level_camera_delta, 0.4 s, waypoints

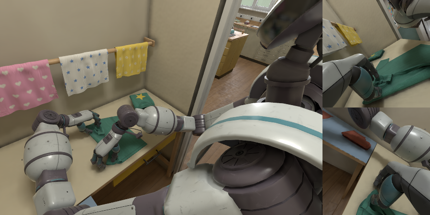R -174 699 441, -2 100 -2, -76 -3 -64, 30, tips 21 32 153, 30 83 154, 6 83 154. L -303 684 639, 22 93 30, -53 38 -76, 31, tips 21 -32 153, 30 -83 154, 6 -84 154. Base. Camera 1526, 7 61 79, 99 -12 0

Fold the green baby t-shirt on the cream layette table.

R498508498500500501499t500500500i500500500m500500500 L500506502500500500499t500500500i500500500m500500500
